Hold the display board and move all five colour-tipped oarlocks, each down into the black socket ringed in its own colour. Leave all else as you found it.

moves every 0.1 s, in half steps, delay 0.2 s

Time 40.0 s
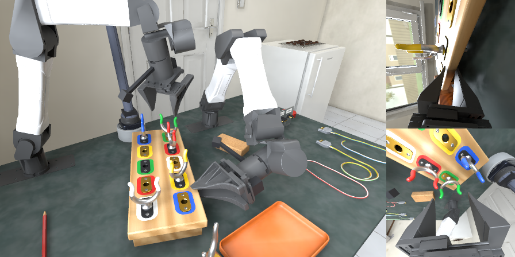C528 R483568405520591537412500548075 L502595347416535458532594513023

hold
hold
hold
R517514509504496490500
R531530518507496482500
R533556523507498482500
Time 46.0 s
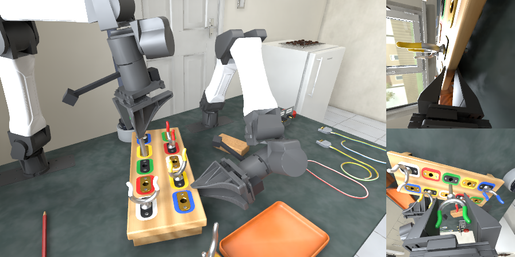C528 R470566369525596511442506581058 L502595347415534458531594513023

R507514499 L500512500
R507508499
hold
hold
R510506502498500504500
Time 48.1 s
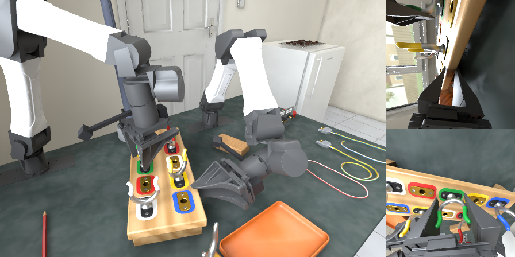C528 R471587369518597513442500581058 L502595347416534458531594513023

hold
L500510500
hold
R494486500 L510494513501502499500
R476444501503498506500 L530468535500506503500
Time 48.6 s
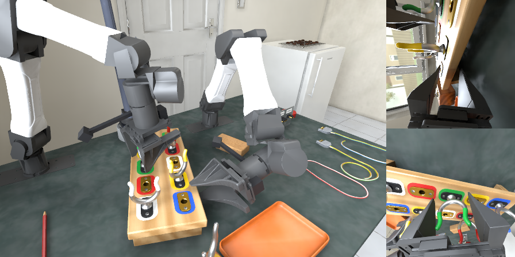C528 R471588369519597513442500581075 L502595347416534458532594513044

R467400501501500501500 L552440555503506506500
R470360498497500489500 L571410562503506509500
R466356502492500472500 L575380558497502508500
R447386509488502459500 L567364550
R426422515487502457500 L547370541491502505500
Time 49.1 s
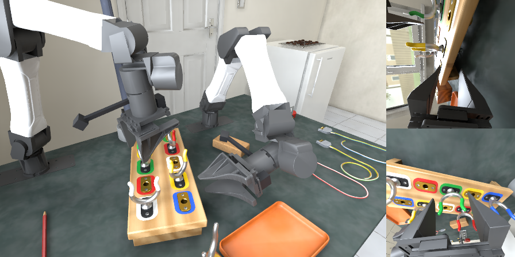C528 R470577368520597513442501581075 L510592353416536460532593517044

R408460519488504462500 L533390529493502504500
R412484518491504467500 L525418518491502503531
R430492514492504472500 L518442507491500503500
R452492510495502477500 L513460502
R472494505495502483500 L507472499493500501500
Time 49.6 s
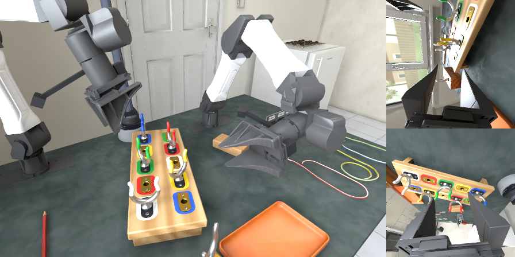C528 R455564372543590507445520581075 L519576356416534458531594514066

R487498504 L504476499
hold
hold
hold
R503500497
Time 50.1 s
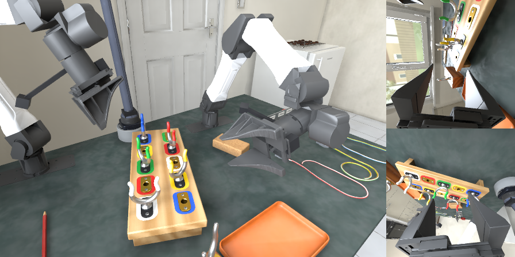C528 R449563373549587506446525581075 L520574357416534458531594513075

hold
hold
hold
hold
hold
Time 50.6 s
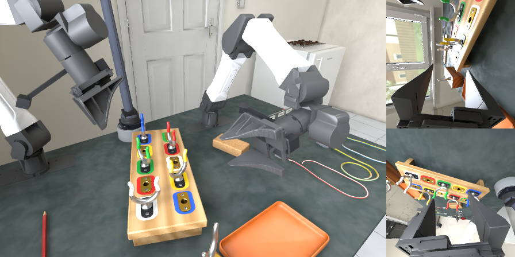C528 R449563373550587506446525581075 L520574357416534458531594513075

hold
hold
hold
hold
hold
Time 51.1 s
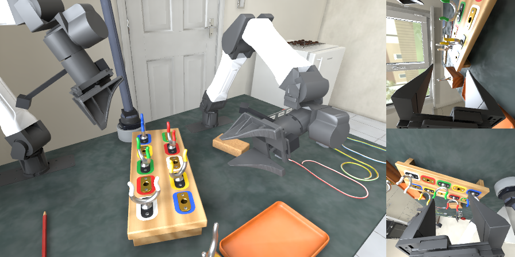C528 R449563373550587506446525581075 L520574357416534458531594513075

done
